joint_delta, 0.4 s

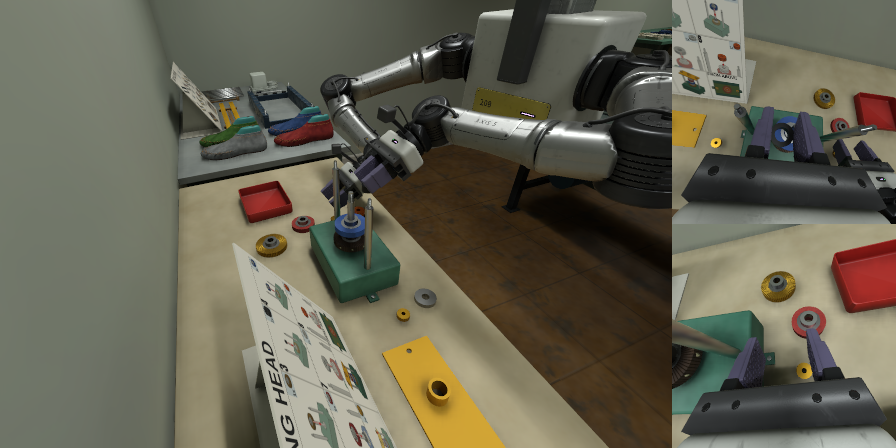R joints 70 40 -101 119 7 -85 -78, 537 -163 101, 83 -12 -54, -15 -99 0, 52. L joints 90 28 -97 117 30 -77 -91, 564 33 257, 83 -15 -54, -18 -98 0, 27. Torso joints 310. Base. Camera 907 492 572, -40 -69 -60, -85 52 -4

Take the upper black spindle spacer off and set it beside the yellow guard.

R529432516564538444464500 L443651445600389522538474 B500500500
